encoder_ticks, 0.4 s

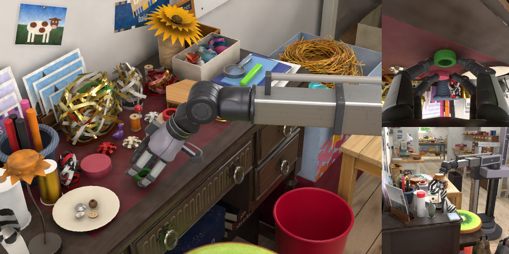R joints 61 149 142 0 -51 -90, 498 -812 789, 30 -55 -77, 88 48 0, 39, tips 18 -28 146, 18 27 146, -18 21 145, -18 -21 145. Torso joints 650. Camera 1237 -61 1627, -64 -51 -57, -60 80 -4
2743,149,142,2048,1470,1025,39,18,-28,146,18,27,146,-18,21,145,-18,-21,145,650

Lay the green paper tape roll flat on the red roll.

2743,148,141,2048,1479,1025,24,18,-21,146,18,17,144,-18,18,144,-18,-18,144,696
